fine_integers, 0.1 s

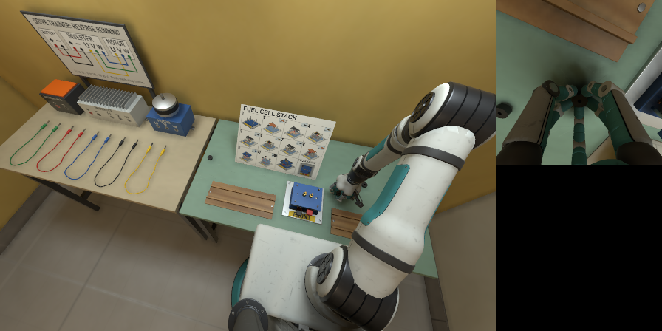R 482 -123 17, 0 0 -100, 53 85 0, 21, tips 0 -19 146, 18 -6 145, 11 16 146, -11 15 146, -17 -6 145. Base. Camera 9 203 909, 50 13 -86, 25 -97 0
48156,-12253,1733,8609,30207,27,2114,0,-1866,14595,1758,-561,14540,1062,1553,14582,-1083,1468,14561,-1660,-576,14512,0,0,0

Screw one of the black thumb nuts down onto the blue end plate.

48150,-12209,2936,8412,30267,23,589,0,-941,14107,457,-157,13836,358,350,13879,-360,459,13900,-632,-161,13900,2,-2,0
